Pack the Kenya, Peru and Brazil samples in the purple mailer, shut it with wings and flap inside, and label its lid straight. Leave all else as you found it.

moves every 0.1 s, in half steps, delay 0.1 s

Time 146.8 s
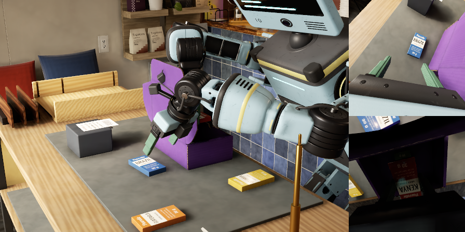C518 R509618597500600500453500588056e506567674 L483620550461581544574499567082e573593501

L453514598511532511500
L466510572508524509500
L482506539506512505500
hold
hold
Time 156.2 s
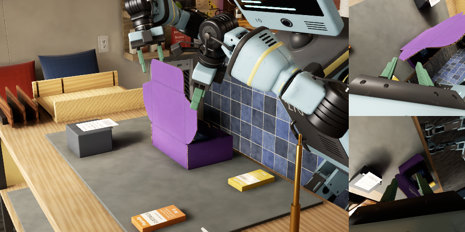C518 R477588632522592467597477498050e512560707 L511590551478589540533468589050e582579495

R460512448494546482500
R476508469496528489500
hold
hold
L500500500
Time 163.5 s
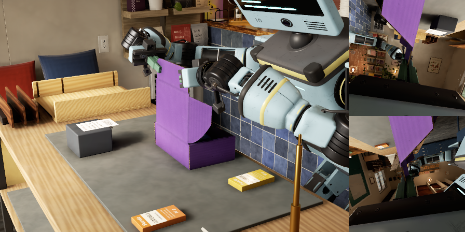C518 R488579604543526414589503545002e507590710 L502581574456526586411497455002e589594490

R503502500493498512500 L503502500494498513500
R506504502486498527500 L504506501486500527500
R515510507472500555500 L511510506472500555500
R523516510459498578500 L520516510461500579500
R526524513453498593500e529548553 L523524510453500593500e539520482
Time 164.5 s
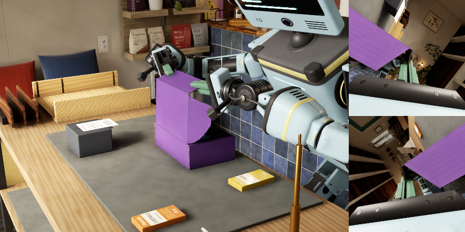C518 R495586607521507402525596512002e517609725 L510587578434507575476404487002e601601485

R491488493532498436500 L485490493532500436500
R486482492543498417540 L480482490543500417540
R486486492537498430540 L483486492537500427540
R487488497523500455536e485466483 L489492491524500453540e490484503
R481492524511500476500 L508490471513500477528
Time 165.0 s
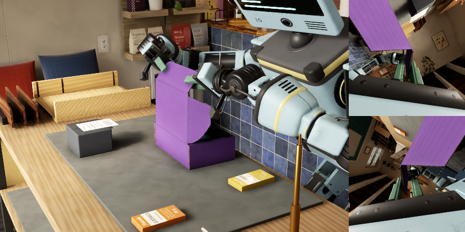C518 R492582606530520407570562536036e512598720 L506583576442520579429439464031e596597487

R471494553506500489500 L525494446506498489500
R464502566507500491500 L532502433503498490500
R462508562513502487500 L529508434502500484500
R465520548524504479500 L519520444502498468500
R467532535538506468500 L510532455503494451500
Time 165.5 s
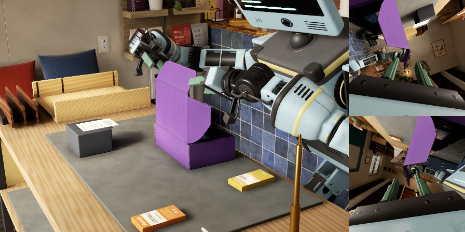C518 R484583620532527409578547541044e514596724 L513584560445527579421453461044e607597482

R469542527544506466500 L502542461503494444500
R472548519544506466500e486472476 L499548466503494444500
R475556509539506470500 L493556477501494450500
R482558501533506475500 L490558484502496458500e477494507
R490540497520504485500 L491540493501498476500
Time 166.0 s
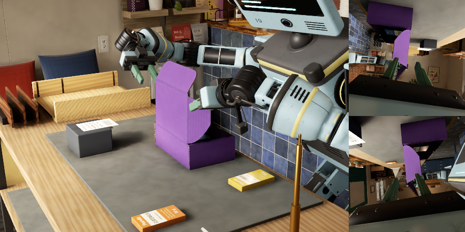C518 R477597624539548421588505547044e511591718 L512598552459548578410495456044e604595483

R496516499
L500502500498500499500
hold
L500500500
R500500497 L499500502
R512500479 L490500520
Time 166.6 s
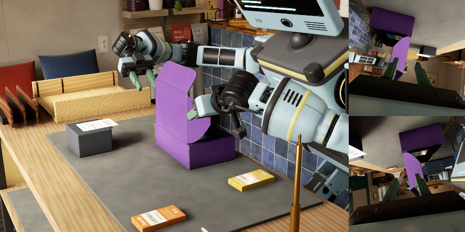C518 R476599624539550423589502546044e510591717 L512600552461550577410499456044e603594483

R525500459 L477500543
R533500452 L477500555
R537500456500502500500 L484500559
R540500452 L486500560
R534500453500500500492 L483500558500500500492
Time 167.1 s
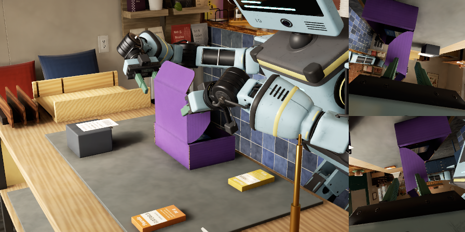C518 R484599614538550423589502545044e509591714 L507600564461550577410498456044e594594487

R528500471498498503500 L492502542499502504500
R525502494497494508500 L508504522497506508500
R529506512492490517500e511502524 L527506514492510517500e517498491
R535510520487484523500e515506532 L537508514489514524500
R537514524485480529500 L540514517484520530497
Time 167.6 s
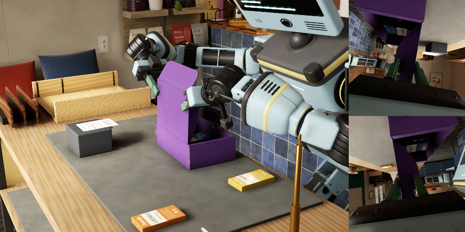C518 R491599611538550423586512550036e511592718 L510601573461550577408489461037e594593487

R536518523484478533500 L539518515483522535509
R534522522482476536500 L539524515483524535500
R534528522483476535500 L537528514481524534500
R531530519490476535500 L533530513477524530500
R526530518499478537500 L530532511471522523500
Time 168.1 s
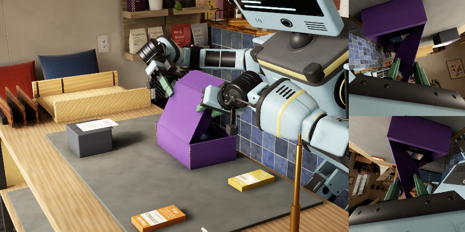C518 R501605617539551423565544562036e515597725 L520606576461551577412455485037e599598485

R520530516510480536500 L525530507465518513500
R516526515521484532504 L521528506460514502503e475466509
R513524513529490528500 L518524506462510493500e466458514
R511514511532496520500 L516520505466508488500
R500476516536512500500 L510512503477504490500
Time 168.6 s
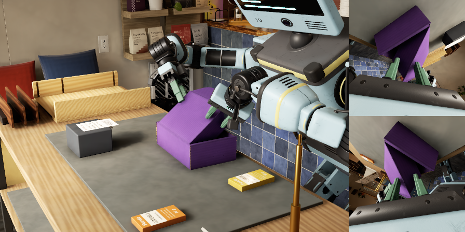C518 R506612621531572438540549577036e514592724 L526613578468571562414450514040e593590488

R487434520536530480540e485444473 L504504501491500495500
R479428501539544470540e477436454
R480452474543548465528e472444429
R480484441545550462500e466456404 L500502500
R481508421544552463500e466466387
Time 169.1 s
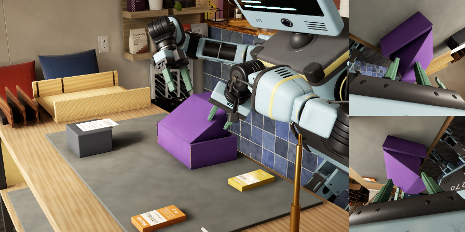C518 R501599617533585459574503567082e508578708 L527614578471577557413453518040e592588488

R484520411544552463500e475474383
R485520409544552463500
R486518410543550465500
R488524412543550465500
R497532416540546468500
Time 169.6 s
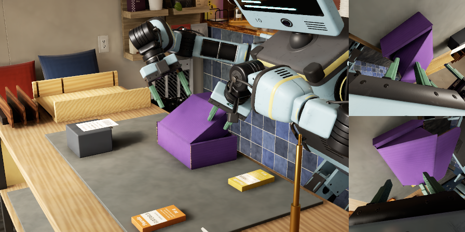C518 R498604596546585475588459524082e504574675 L527614578471577557413454518040e591589488

R508542422535542472500
R520554432529536477500
R527562443523528480500 L501498498500502500500
R528560461515518487500 L510476480501508506500
R520552480509510492500 L524448460503514512540
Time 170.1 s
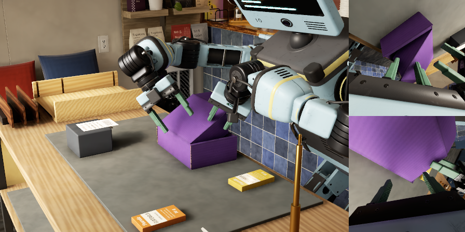C518 R502617577559579482576438481082e506581655 L527614578472576558414453519040e593589488

R512530494 L532432462506528525540
R504510498500502500500 L536432480509544537540
L534440502511556547536
R500504500 L532446518513562551500
L531450525514564554500e500530500
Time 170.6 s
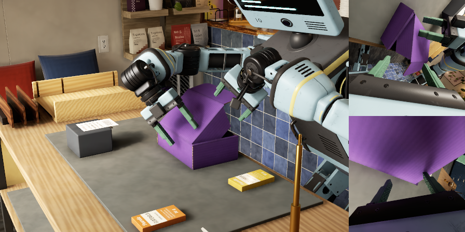C518 R504622576560578481574437477082e506583655 L536597572474562574444428541099e603593483

L535452527514564557500e492530504
L535452527514564557500e476532511
L536454526514566554500e461532518
L536456523514564554500
L534458522513560551500
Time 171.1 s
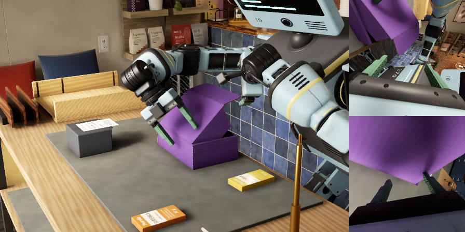C518 R504622576560577481574437477083e506583655 L546583580500542591521411541100e596601487

L529466518511550541500
L521476512507536531500
L511488506505520517500
hold
L500500500500500500500
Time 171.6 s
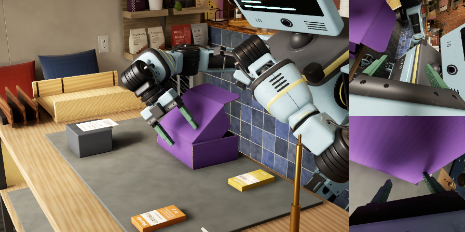C518 R504622576560577481574437477082e506583655 L551577583516538591552418525100e587604492

hold
R502502501 L499500504
R513500506 L491500531
R525498510500496503500 L482500565
R521498509 L474500594500498500500e441484540
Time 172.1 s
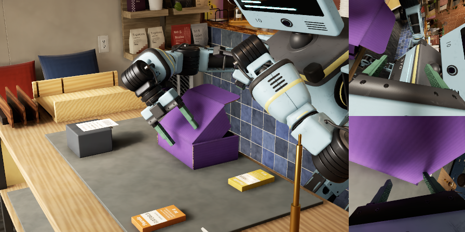C518 R506622576560578481574437477082e506583657 L550577587516538591551418526100e582603495

R508498506 L471502605e437480547
L470512593e442488548
Re500494500 L472522575
L484534546500498500500
L501542518
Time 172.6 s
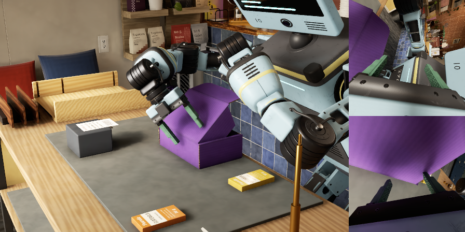C518 R508622577560578482575438478082e505581658 L543580611515539591551418526100e570601506

L517550508496500505500
L527554511491502511500
R500500500500500500500 L530562516485504519500
L529568515480506525500
L521566509472510529500
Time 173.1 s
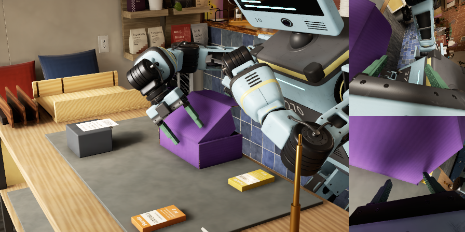C518 R508622577560578482575438478082e505582658 L548595615512547587560427531100e572605505

L512564501462516532500
L501562496455516531500e474448520
L492562491452516529500e471442523
L480556484452514526500
L469550481453510524500
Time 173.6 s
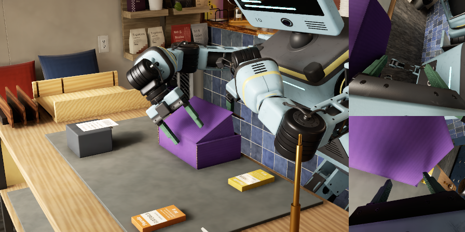C518 R508622577560578482575438478082e505582658 L549612614506578563582460542099e565593510

L463540479457506522500
L463530476462504519500
R500504500 L475510480474502517500
R500510500 L487492485486502514500
R503514500 L496488489490500520500
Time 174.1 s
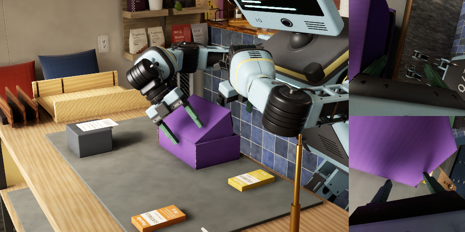C518 R507622577560578482575438478083e505582658 L542619609491594533589492545099e561584516

R503518500 L495494493487500526500
R503524500 L495512496486500527500
R503530500 L494530498485500529500
R503534500 L495536496487500526500
R503534500 L497530498491500521500e494492508
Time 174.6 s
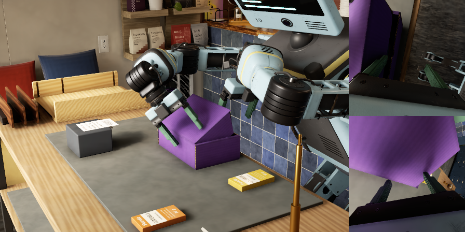C518 R507624577561577481574437479084e505584658 L541622608471593523588517545099e560580518

R503534500 L498520499496498512500
R503534500 L500508500
R503532500 L508494503500500500500
R503532500503500502507 L517482508502500497500
R502530501505502504500 L514464508508500486500
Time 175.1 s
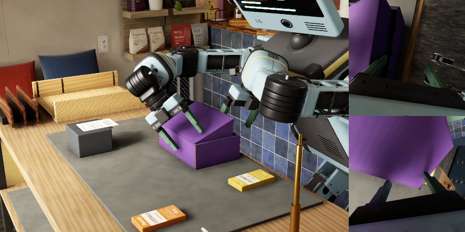C518 R507627577562577482574436480085e505586658 L542626608465592520587523544099e559578520

R500528500 L505450504514500476500
R503524500 L491458495519500466500
L479476488520500465500
R503520500 L474498487518500468500
L477516490514498476500
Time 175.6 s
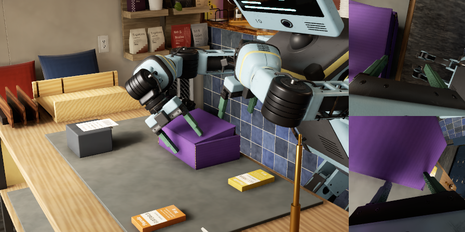C518 R507629577561577481573436478083e505586658 L542618609490594533589493545096e562584515

R509520502503498502510 L482524491508498486500
R512514504503498500500 L488526493
L488524493
R505506504502500497489 L488516493
R503506502504500495500
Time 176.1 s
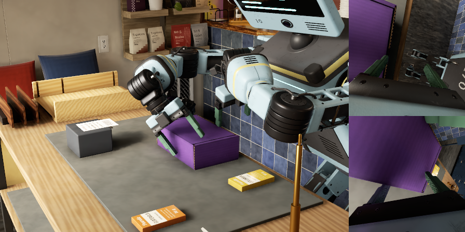C518 R507630577558579481576439479093e505586659 L541622608499592538588482544096e562589514

R507502501
L489512494
hold
hold
R509502502504500495506
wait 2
R504478498 L498494499
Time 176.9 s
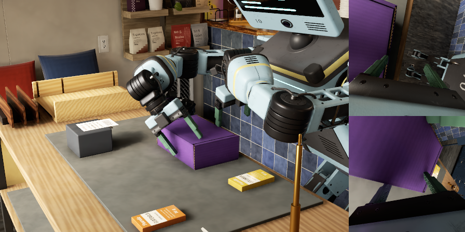C518 R507630577559579482576439479086e505586658 L541622608499593538588483544095e562589514

R498450496 L507470501500496500460e502474501
R494418501 L500436480500490503460e515456484
R489406511500500503468 L490416451501484508460
R476428524497492523500 L477426413500474513460
R462460536495484542500 L469450384499466517460
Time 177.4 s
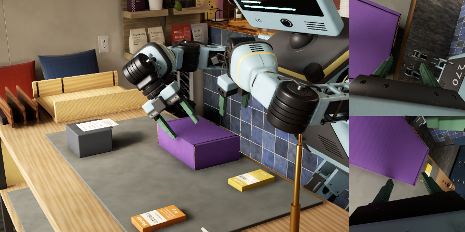C518 R504613578557580483577440479061e506576658 L540608601491592537584487552057e569580507

R450480544495478552500 L463482369498464519460
R446488549495478555500e501450557 L464504370498468519464e591514426
R444490552494478556500 L468518388499472514500e581520442
R442488554494478556500 L475520412497478510500e563520458
R442490554494478556500 L485516450498488506500
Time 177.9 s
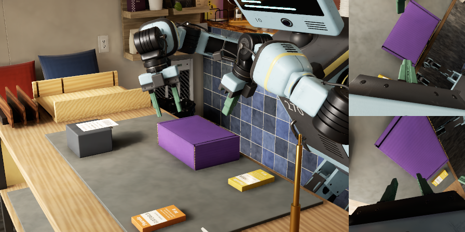C518 R491609591515598485599484499050e507564674 L531607568467590530566499575000e590583490

R442490554494478556500 L495504483
R440490557495476555500
R437490560495476555500
R435490561494478556500
R435492561494478556500e516508589
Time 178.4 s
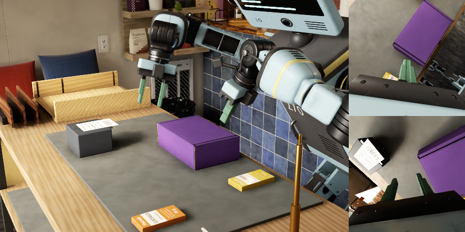C518 R474606606468592478591536519050e509562696 L530608564465589529564501577000e592584489

R436492562494478556500e520518592
R439496559494478553500e520528587
R443510544495482545500e515534565
R450530525497488533500e506536541
R461548505498494516500
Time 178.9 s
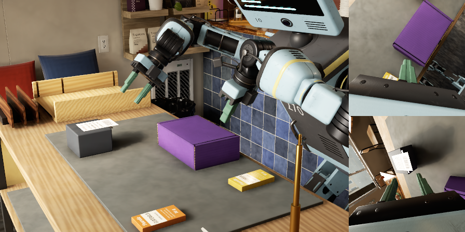C518 R458606620435568465560574531050e513569715 L530608564465589528564501577000e592584489

R469550494
R483534492500500500500 L500502500
R495512496
hold
hold
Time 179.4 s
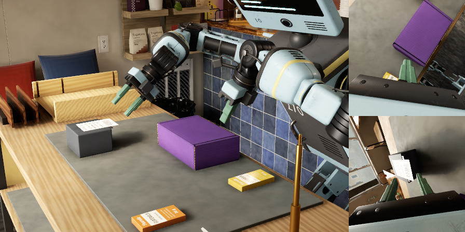C518 R453614620433565463556576531050e511573714 L530608564465589528564501577000e592584489

R479520491
R460540483500498500500
R456546481
R465536483
R479520488
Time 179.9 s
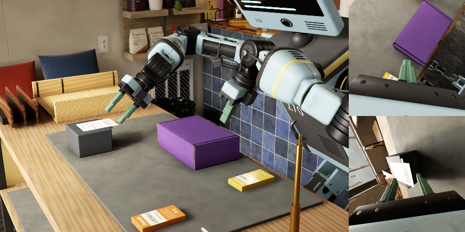C518 R445622616434565462556576532050e508577708 L530608564465589528564501577000e592584489

R489508494499500502460
R492496497499500502460e499492494
R492490497500500500460
R495484496500500500468
R491488495
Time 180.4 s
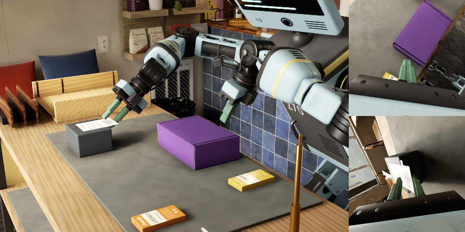C518 R443622615433564462556577532010e508576707 L530608564465589528564501577000e592584489

hold
R500498500
hold
hold
hold
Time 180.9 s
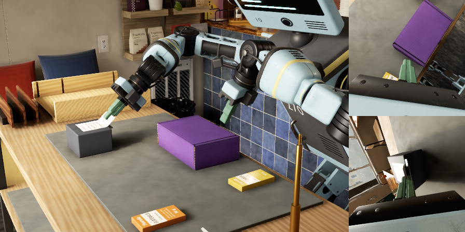C518 R442621615433564462556577532000e508575706 L530608564465589528564501577000e592584489

hold
hold
R494474498
R488454493
R483442492
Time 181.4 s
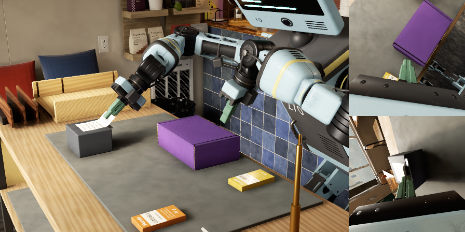C518 R441617614433564462556577531000e508573706 L530608564465589528564501577000e592584489

R487444490
R493432492
R506430492500496500500
R535450487500476500500e512478517
R564478484500456500500
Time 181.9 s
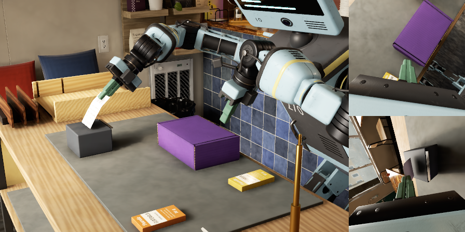C518 R441601612435564460555577533000e509567705 L530608564465589528564501577000e592584489

R582494483500448500500
R590498482500446500500
R594502480500444500500
R596502481500444500500
R595504483501444498500
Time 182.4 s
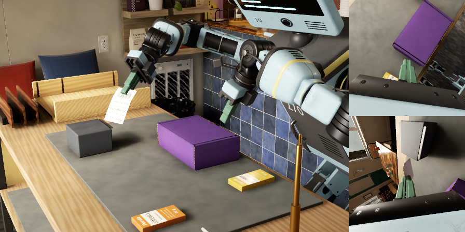C518 R466599607464564432530577557000e513571716 L530608564465589528564501577000e592584489

R593502482500444497500e503514512
R594504480498444499500
R593502479500444500500
R593502479501444498500
R593502479501444498500
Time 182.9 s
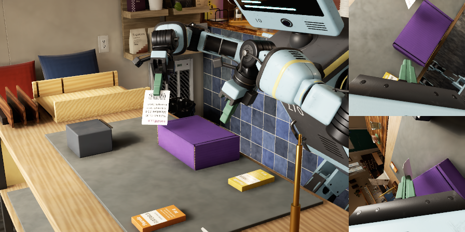C518 R488599602497564424501576564000e512576717 L530608564465589528564501577000e592584489

R590506479500446500500
R583506481500450500500
R576508481500456497500e485512468
R564508484500462497500e486508466
R539506490500476500500
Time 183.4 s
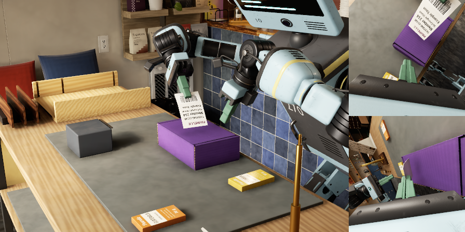C518 R511601597532564430473577559000e508580709 L530608564465589528564501577000e592584489

hold
R502500501500498500500
hold
R500500500
R500502500 L498500503
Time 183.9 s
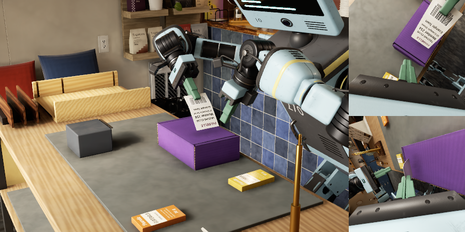C518 R514601596537564433469577556000e507580708 L530608564465589528564501577000e592584489

R497512498500502500500 L489504517
R492522497 L481508534
R494522498500502500500 L472512549
R497520500 L466514557
R495518509 L465516561
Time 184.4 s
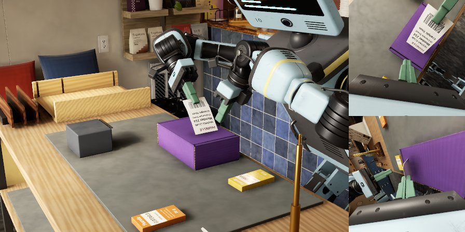C518 R513605596536564432470577557000e507582708 L525610572465589528564501577000e582584495

R492520517 L465516561e448498540
R490522520 L470518555e455500538
R490528520e506510518 L475522544e465504531
R492530517 L482528529e477508523
R492530514 L490530520
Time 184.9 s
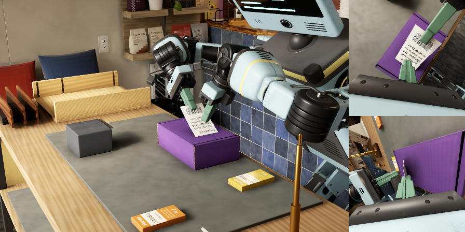C518 R511611600536564432470576557000e508585712 L517615587465589528564501577000e571585504

R494532511 L493534515
R497528508 L493532512
R498520506 L495530506
R499514504 L499528502
L500522500
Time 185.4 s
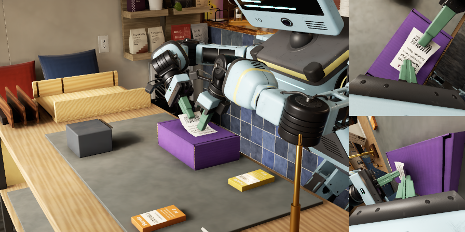C518 R509618602536564432469577557000e509589714 L515623590465589528564501577000e569589506

L500522500
L498520499500500497500
hold
hold
R497500498501500498515 L498516499
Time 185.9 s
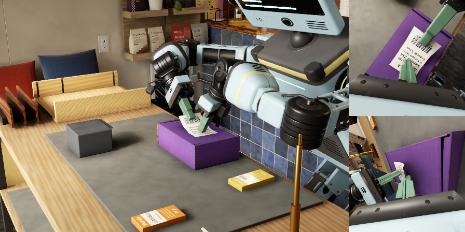C518 R510619602535564432469576557000e509589714 L516624590464589529564501577000e569590505

R496500502 L498510499
R489496514
R481488531
R476480547
R470472555500500500535 L498506499
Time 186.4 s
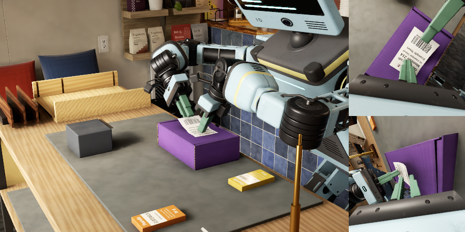C518 R507617607536565432470576557015e511589719 L516624590465589529564501577000e569590506

R469458552 L498486499
R475444544 L495466503
R484440530 L481468534
R491446518e505474507 L470488561
R495468509 L476516547
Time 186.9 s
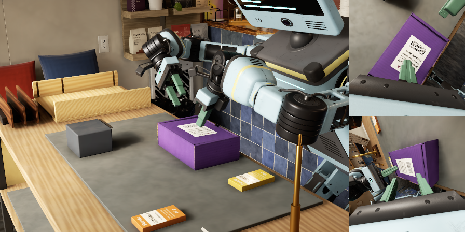C518 R501604618535564432469576557050e514584724 L513619594465589529564500577000e564587512

R498490503 L492534514
L501532496e502512497
hold
L501486498
L498466503
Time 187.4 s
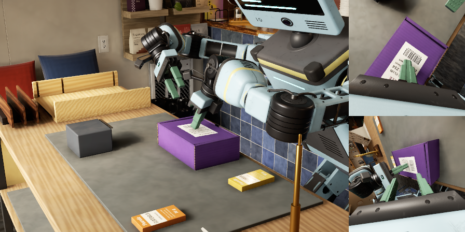C518 R501601619536565432470576557050e514584724 L511624598465589528564501577000e563588513

L481468531
L470488558
L478518544
L492534514
L500532497
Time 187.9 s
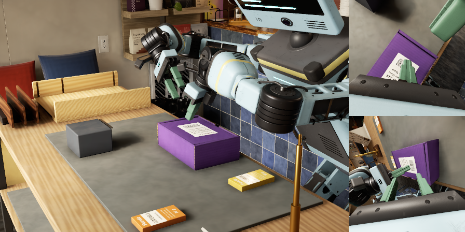C518 R500601619536564432470576557050e514584724 L506622606465590528564501577000e558587521

hold
L501486498e501484498
L501466498
L501468498
hold
